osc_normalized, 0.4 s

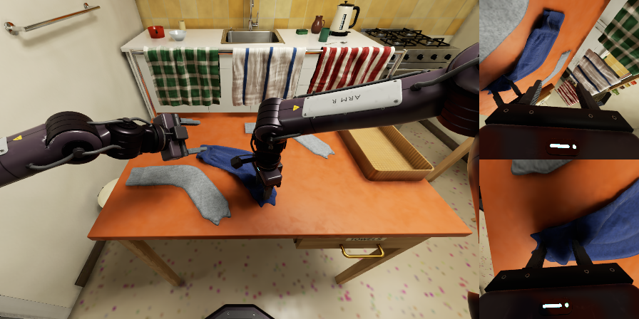R 489 -74 857, 0 0 -100, 95 30 0, 52. L 568 122 1010, 66 -56 -50, 71 25 66, 69. Base. Head 0 46. Camera 136 1 1360, 69 0 -72, 0 -100 0

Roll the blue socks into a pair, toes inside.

[0.001, -0.005, -0.011, 0.000, 0.000, 0.000, 0.19, 0.000, 0.000, 0.000, 0.000, 0.000, 0.000, -0.26, 0.000, 0.000, 0.000, 0.000, 0.000]
